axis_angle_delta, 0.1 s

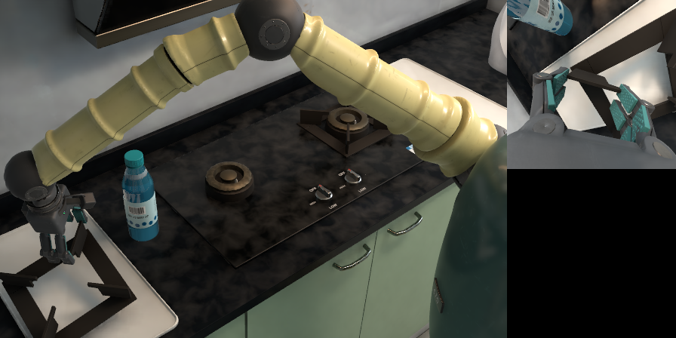R 899 -190 116, -4 -31 -95, 13 94 -31, 82. Base. Camera 530 749 1040, 0 -78 -62, -100 0 0

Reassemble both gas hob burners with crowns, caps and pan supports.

position: 0.2 2.0 3.7; rotation: -0.99 0.12 0.00 8.6; gripper: 7.2
base: 0.0 0.0 0.0
